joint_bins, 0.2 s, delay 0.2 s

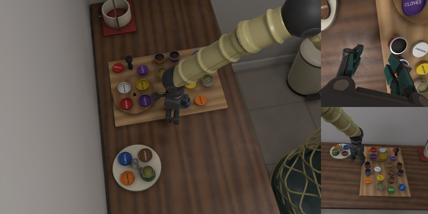R joints 142 0 -23 107 23 -39 5, 694 -417 91, 0 0 -100, -66 -75 0, 63. Torso joints 599. Base. Camera 974 215 1341, -16 -47 -87, -91 41 -5

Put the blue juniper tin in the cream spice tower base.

131 137 125 135 121 134 115 145 128 128 128 128
